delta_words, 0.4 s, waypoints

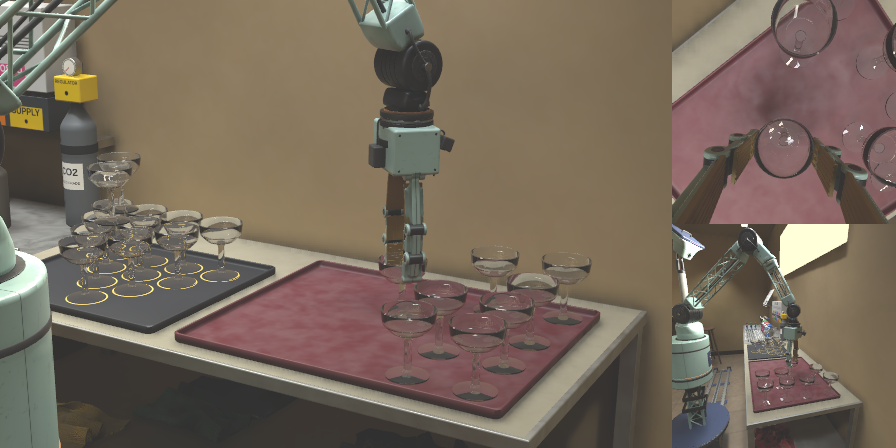R 118 568 1797, 0 100 0, 26 0 -97, 81. Base. Camera 1459, 0 27 96, 100 -1 0

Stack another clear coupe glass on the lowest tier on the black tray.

R left 1 up 20 close 10 B500500500
